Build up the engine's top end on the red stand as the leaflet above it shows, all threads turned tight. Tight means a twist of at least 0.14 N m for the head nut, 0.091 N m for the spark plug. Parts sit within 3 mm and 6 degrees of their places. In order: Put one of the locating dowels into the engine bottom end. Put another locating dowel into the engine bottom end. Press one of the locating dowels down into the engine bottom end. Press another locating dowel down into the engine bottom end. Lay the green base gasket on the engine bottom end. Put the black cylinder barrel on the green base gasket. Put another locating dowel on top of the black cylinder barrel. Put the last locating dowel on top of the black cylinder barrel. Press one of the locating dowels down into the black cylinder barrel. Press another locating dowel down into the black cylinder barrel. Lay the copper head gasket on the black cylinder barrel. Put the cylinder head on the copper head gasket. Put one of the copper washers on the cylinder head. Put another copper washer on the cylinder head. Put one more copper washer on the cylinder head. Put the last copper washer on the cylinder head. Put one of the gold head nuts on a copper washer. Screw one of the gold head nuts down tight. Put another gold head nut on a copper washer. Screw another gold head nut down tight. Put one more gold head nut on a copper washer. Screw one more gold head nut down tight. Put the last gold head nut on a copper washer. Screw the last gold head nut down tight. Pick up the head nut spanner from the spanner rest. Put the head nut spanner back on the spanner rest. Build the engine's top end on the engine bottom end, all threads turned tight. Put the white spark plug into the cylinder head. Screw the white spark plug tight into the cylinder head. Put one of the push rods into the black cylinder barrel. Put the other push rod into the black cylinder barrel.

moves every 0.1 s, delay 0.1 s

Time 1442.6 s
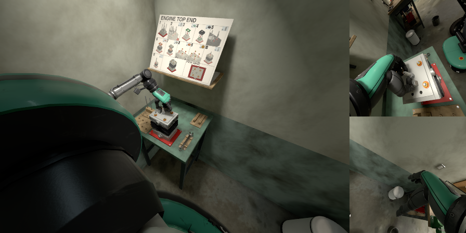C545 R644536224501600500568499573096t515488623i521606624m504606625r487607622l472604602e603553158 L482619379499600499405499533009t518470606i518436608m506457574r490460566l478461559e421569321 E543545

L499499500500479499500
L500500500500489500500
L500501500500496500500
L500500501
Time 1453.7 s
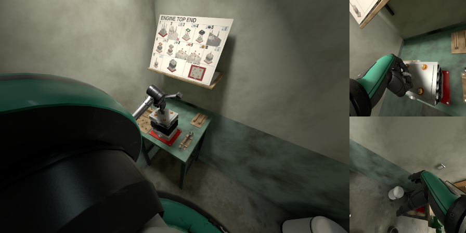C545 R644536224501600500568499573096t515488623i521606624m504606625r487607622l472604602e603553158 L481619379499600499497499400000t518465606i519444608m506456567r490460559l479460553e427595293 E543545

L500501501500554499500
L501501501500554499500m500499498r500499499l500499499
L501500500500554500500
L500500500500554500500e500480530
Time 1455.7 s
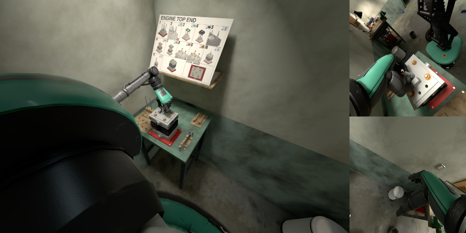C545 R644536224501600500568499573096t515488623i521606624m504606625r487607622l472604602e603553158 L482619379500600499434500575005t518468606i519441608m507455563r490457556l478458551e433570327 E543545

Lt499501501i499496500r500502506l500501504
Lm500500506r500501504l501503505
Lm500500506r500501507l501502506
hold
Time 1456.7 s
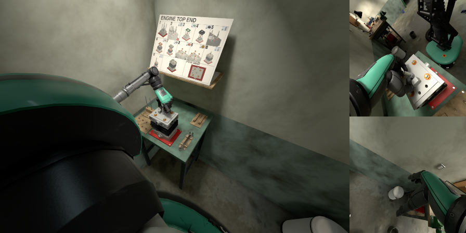C545 R644536224501600500568499573096t515488623i521606624m504606625r487607622l472604602e603553158 L482619379500600499434500575010t517471607i518436608m507456574r490460566l479461560e433570327 E543545

L499500500500477500500
L498500500500463500500
L498500501500453500500e466509471
L498499501500447500500
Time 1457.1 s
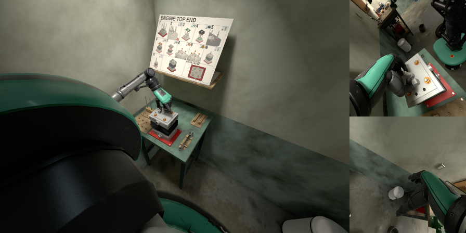C545 R644536224501600500568499573096t515488623i521606624m504606625r487607622l472604602e603553158 L482619379499600500415500553010t517471607i518436608m507456574r490460566l479461560e426572322 E543545

L498499500500446500500
L499499499500446500500
L499500499500446500500e484516463
L499500499500446500500
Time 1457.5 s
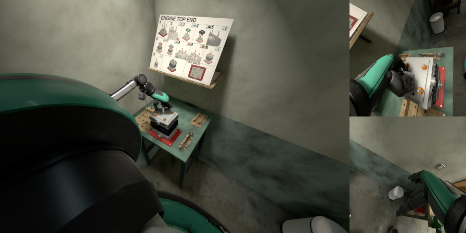C545 R644536224501600500568499573096t515488623i521606624m504606625r487607622l472604602e603553158 L482619379499600499402499481010t517471607i518436608m507456574r490460566l479461560e414576308 E543545

L499500499500446500500
L499500499500446500500e510523478
L499501499500446500500
L500501499500446500500
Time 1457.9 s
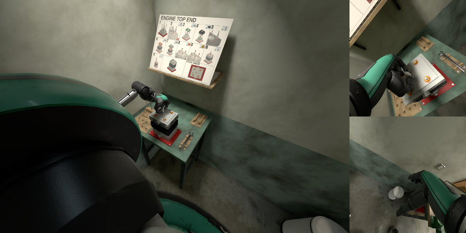C545 R644536224501600500568499573096t515488623i521606624m504606625r487607622l472604602e603553158 L481619379499600499442499418010t517471607i518436608m507456574r490460566l479461560e413583297 E543545

L501501499500445501500
L502500499500445501500
L502500498500447502500
L501500498499456502500
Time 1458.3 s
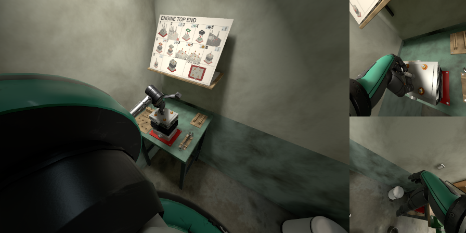C545 R644536224501600500568499573096t515488623i521606624m504606625r487607622l472604602e603553158 L480619379501600500515500401010t517471607i518436608m507456574r490460566l479461560e426594296 E543545

L502500498499468501500t500497500i500503500
L502500499499483501500t500495500i500505500
Li501505500
Lt500497500i501505500
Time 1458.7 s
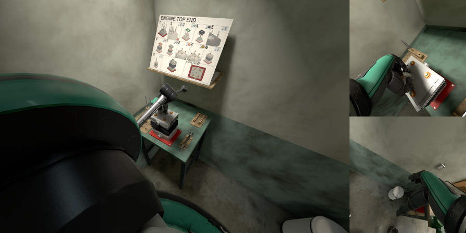C545 R644537224501600500568499573096t515488623i521606624m504606625r487607622l472604602e603553158 L481619378500600500559500419006t517468607i518438608m507456574r490460566l479461560e439598299 E543545

L500500499500500500500i501505500
L500500500t500503500i500505500
Lt500501499i500501499
Lt500498498i500502498m500500499r500500499l500499499
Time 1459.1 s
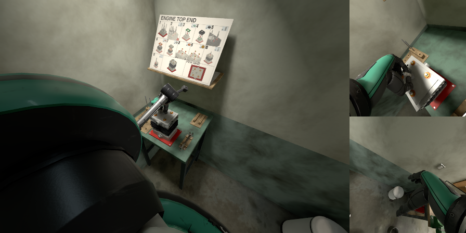C545 R644536224501600500568499573096t515488623i521606624m504606625r487607622l472604602e603553158 L481619378499600500560501420002t517467607i519443609m507456574r490460566l479461560e440598300 E543545

Lt501495497i501504497m500500497r500500497l500500497
L500500499t501495498i501505497l501500497
L500500499500502500500t500495498i501506497m500500497r500500497l501500497
L500500500500510500500m500500497r500500497l501499497
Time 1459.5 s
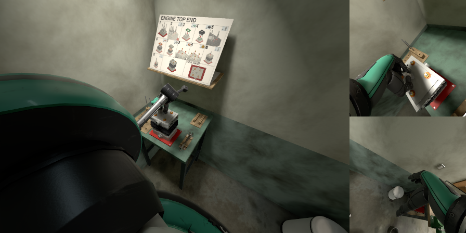C545 R644536224501600500568499573096t515488623i521606624m504606625r487607622l472604602e603553158 L481619378499600500559500420000t518465605i519444607m507456571r490460564l479461557e440598300 E543545

L500500500499522500500t500495498m500500497e477493495
L499500501500536500500m500500497r500500497l500500498
L499500501500547500500m500500497l500500498
L500500501500553500500i501506497m500500497r500499497l500500498
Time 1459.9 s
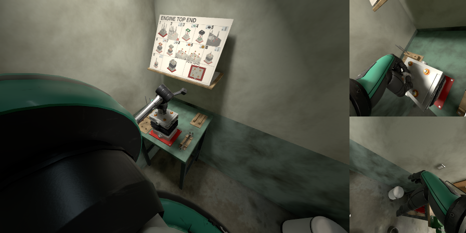C545 R644537224501600500568499573096t515488623i521606624m504606625r487607622l472604602e603553158 L481619378499600499534500406000t518465606i519444607m507456568r490460560l479460554e431595298 E543545

L500500501500555500500
L500500501500555499500m500499497r500499498l500499499
L500500501500554499500
L500500501500554499500
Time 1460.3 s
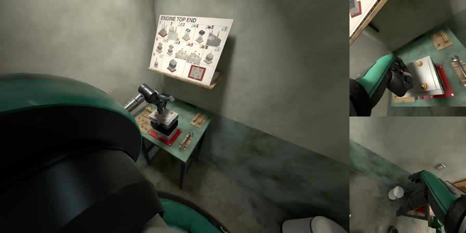C545 R644537224501600500568499573096t515488623i521606624m504606625r487607622l472604602e603553158 L481619379498600499460499408000t518465606i519444608m507456564r490459557l479460552e416586296 E543545

L500500501500554499500r500499499l500499499e492477523
L501500501500554499500
L501500501500554499500
L501500500500555499500
